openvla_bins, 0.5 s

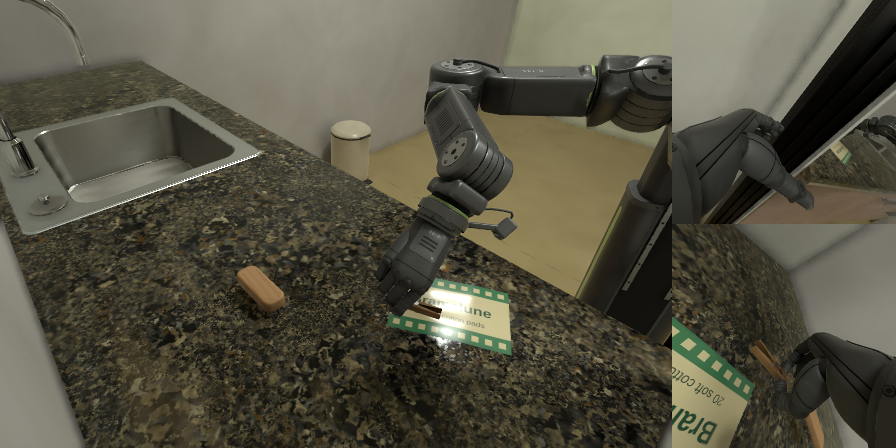R 78 105 529, -36 69 63, -41 49 -77, 2, tips 14 27 90, 16 48 92, 6 37 56, -8 35 50, -18 34 46. L 626 135 361, -71 -13 69, 63 -54 55, 81, tips 13 10 103, 18 -89 104, 3 -89 105, -11 -90 102, -24 -88 86. Camera 1361, 0 -80 -60

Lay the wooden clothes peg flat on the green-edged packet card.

167 137 160 128 95 104 1 128 129 128 128 127 127 128 128 126 127 129 127 128 128 127 128 128 128 128 128 128 255 128 128 128 128 128 128 128 128 128 128 128 128 128 128 128
